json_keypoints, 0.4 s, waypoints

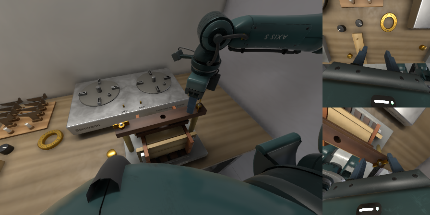R 345 -216 1022, 0 0 -100, 69 -72 0, 62. L 450 431 1037, 0 0 -100, -25 -97 0, 50. Base. Head -18 48. Camera 105 -24 1317, 64 -21 -74, -31 -95 0
{"right": {"points": [345.3, -216.5, 1141.8, 317.1, -186.6, 1021.9, 373.5, -245.8, 1021.8]}, "left": {"points": [449.8, 430.3, 1157.1, 441.6, 396.4, 1037.0, 458.9, 464.6, 1037.3]}, "base": [0.0, 0.0, 0.000], "head": [-0.314, 0.836]}

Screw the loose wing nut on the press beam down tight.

{"right": {"points": [337.1, -231.8, 1141.8, 309.1, -202.1, 1021.8, 365.6, -261.3, 1021.8]}, "left": {"points": [449.6, 430.2, 1157.2, 441.5, 396.4, 1037.1, 458.7, 464.7, 1037.3]}}
